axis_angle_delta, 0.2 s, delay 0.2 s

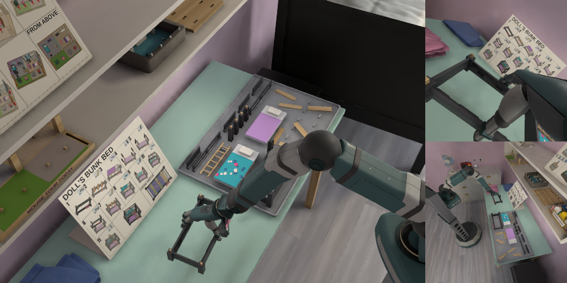R 595 -310 120, 5 6 -100, 80 -61 0, 96, tips 15 -15 122, 22 112 121, 4 109 125. Base. Camera 730 512 1508, -14 -65 -75, -98 22 -1

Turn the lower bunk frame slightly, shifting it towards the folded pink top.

position: 0.1 0.0 0.0; rotation: 0.69 0.60 0.41 0.1; gripper: 9.6; thumb: -0.3 2.9 0.3; index: -0.2 -3.6 0.7; middle: 0.1 -2.4 0.2
base: 10.3 0.5 5.9
